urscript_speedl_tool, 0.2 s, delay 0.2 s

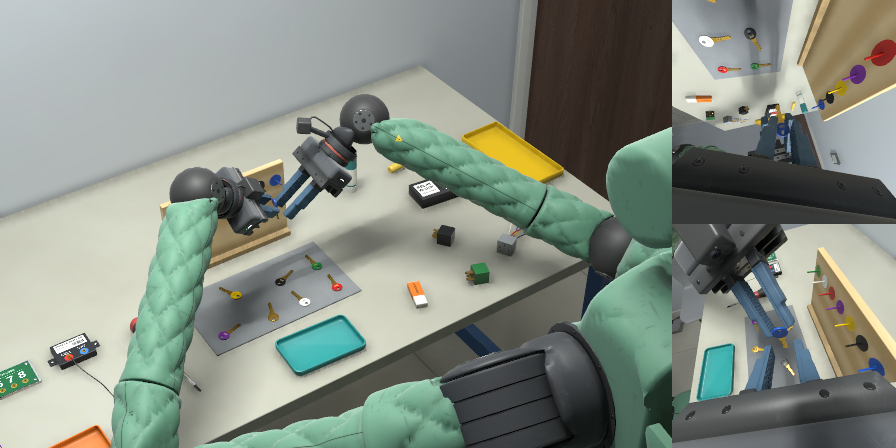R -118 1225 1576, -68 65 -34, -48 -5 88, 28. L -149 1209 1557, 47 61 63, -48 -42 77, 19. Camera 2188, -2 63 78, 100 2 0

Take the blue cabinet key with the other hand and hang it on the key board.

speedl(in_tool([0.001, -0.002, 0.011, 0.00, 0.00, 0.00]), a=5) # right
rq_move(190) # right
speedl(in_tool([0.001, 0.000, -0.001, 0.00, 0.00, 0.00]), a=5) # left
rq_move(255) # left
